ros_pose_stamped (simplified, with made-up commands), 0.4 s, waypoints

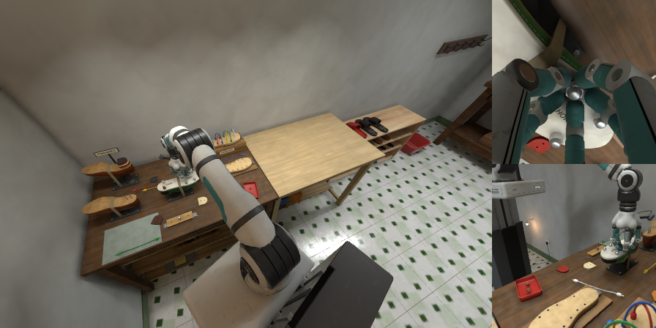R 749 -54 130, 0 0 -100, -30 -95 0, 20, tips 0 -18 146, 16 -7 146, 11 14 146, -10 15 147, -17 -5 146. Base. Camera 2 134 978, 49 -45 -75, -68 -74 0
pose: {position: {x: 0.7495, y: -0.0543, z: 0.1304}, orientation: {x: -0.989, y: 0.151, z: 0.001, w: 0.000}}
gripper: {position: 0.0196}
thumb: {thumb_x: 0.0000, thumb_y: -0.0181, thumb_z: 0.1464}
index: {index_x: 0.0162, index_y: -0.0070, index_z: 0.1463}
middle: {middle_x: 0.0112, middle_y: 0.0135, middle_z: 0.1463}
ring: {ring_x: -0.0096, ring_y: 0.0150, ring_z: 0.1467}
little: {little_x: -0.0170, little_y: -0.0054, little_z: 0.1459}
base: {forward: 0.0000, left: 0.0000, turn_left: 0.000}

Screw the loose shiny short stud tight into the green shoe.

pose: {position: {x: 0.7491, y: -0.0547, z: 0.1301}, orientation: {x: -0.965, y: -0.264, z: 0.001, w: -0.001}}
gripper: {position: 0.0199}
thumb: {thumb_x: 0.0000, thumb_y: -0.0180, thumb_z: 0.1468}
index: {index_x: 0.0170, index_y: -0.0067, index_z: 0.1463}
middle: {middle_x: 0.0112, middle_y: 0.0145, middle_z: 0.1463}
ring: {ring_x: -0.0097, ring_y: 0.0153, ring_z: 0.1467}
little: {little_x: -0.0170, little_y: -0.0054, little_z: 0.1470}
base: {forward: 0.0004, left: 0.0000, turn_left: 0.000}
